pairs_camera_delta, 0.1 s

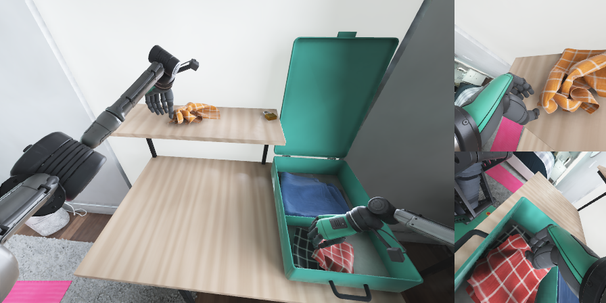R 314 314 579, -1 78 62, -100 -7 7, 0, tips 16 45 121, 20 60 125, 4 58 124, -12 54 122, -28 56 109. L -225 -146 651, -1 77 64, 66 48 -57, 35, tips 15 -22 124, 21 -72 125, 4 -72 125, -12 -73 122, -28 -75 109. Base. Head 6 37. Camera 676, 0 -78 -63

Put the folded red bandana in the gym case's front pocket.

R: position x=-24 y=+6 z=+9 rotation rx=+0.5 ry=-1.6 rz=+1.9 grip=+1 thumb thumb_x=+1 thumb_y=+20 thumb_z=-10 index index_x=+0 index_y=-14 index_z=-5 middle middle_x=+0 middle_y=-5 middle_z=-2 ring ring_x=+0 ring_y=+1 ring_z=+0 little little_x=+0 little_y=+1 little_z=+0 | L: position x=+0 y=+0 z=+0 grip=-1 thumb thumb_x=+0 thumb_y=+0 thumb_z=+0 index index_x=+0 index_y=+1 index_z=+0 middle middle_x=+0 middle_y=+0 middle_z=+0 ring ring_x=+0 ring_y=+0 ring_z=+0 little little_x=+0 little_y=+0 little_z=+0 | base forward=+0 left=+0 turn_left=+0.0 | head pan=+0.1 tilt=+0.1
